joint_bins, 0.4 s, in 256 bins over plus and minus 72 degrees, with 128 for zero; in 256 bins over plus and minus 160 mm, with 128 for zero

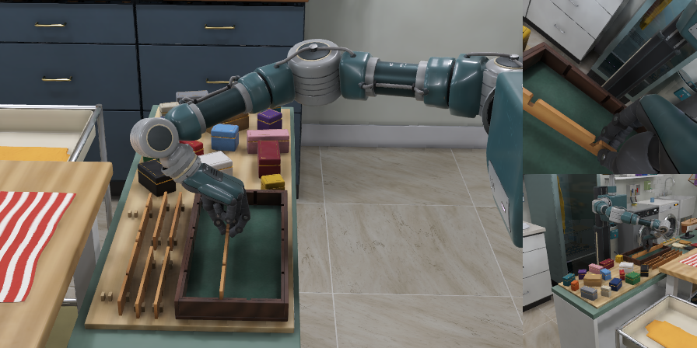R joints 88 22 -103 55 120 -114 -146, 539 -140 864, -10 2 -100, -100 -1 10, 0, tips 15 39 124, 24 53 126, 6 54 126, -10 41 57, -21 38 54. Torso joints 629. Base. Camera 442 1108 1647, 3 -88 -47, -100 -3 1

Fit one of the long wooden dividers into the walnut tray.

128 127 124 126 130 129 125 2 128 128 128 128 128 128 128 128 128 128 128 128 128 128 128 127 128 128 128
